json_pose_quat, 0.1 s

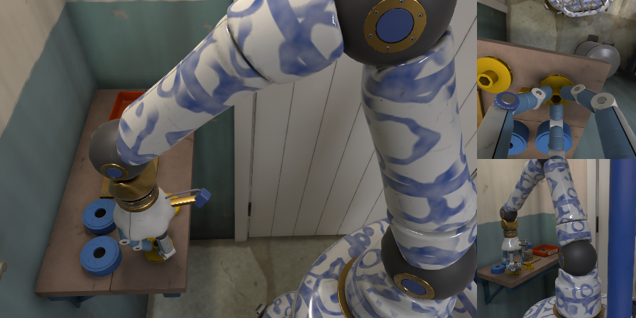R 396 -209 30, 0 0 -100, 61 80 0, 12, tips 0 -14 146, 12 7 146, -12 7 146. Base. Camera 363 114 632, -21 -59 -78, -94 33 1
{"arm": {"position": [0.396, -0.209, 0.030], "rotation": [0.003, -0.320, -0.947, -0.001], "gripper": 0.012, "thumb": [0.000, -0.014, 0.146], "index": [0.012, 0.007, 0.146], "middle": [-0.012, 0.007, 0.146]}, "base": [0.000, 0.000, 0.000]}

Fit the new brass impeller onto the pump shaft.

{"arm": {"position": [0.396, -0.212, 0.054], "rotation": [0.003, -0.345, -0.939, -0.001], "gripper": 0.000, "thumb": [0.000, -0.002, 0.139], "index": [-0.004, -0.003, 0.136], "middle": [0.005, -0.003, 0.136]}}
